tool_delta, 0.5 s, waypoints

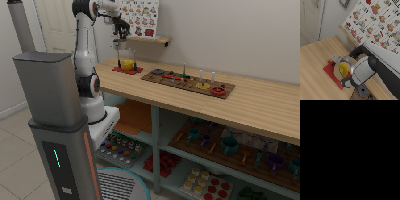R -234 398 1657, 0 100 -1, 24 1 97, 97, tips 21 6 177, 34 124 178, 9 124 178, -14 61 79, -31 60 72. Base. Camera 1495, -1 48 88, 100 3 0

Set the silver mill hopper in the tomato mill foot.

R473538500499500496485t500519500i499490500m500492499r500500500l501500500 B500500500
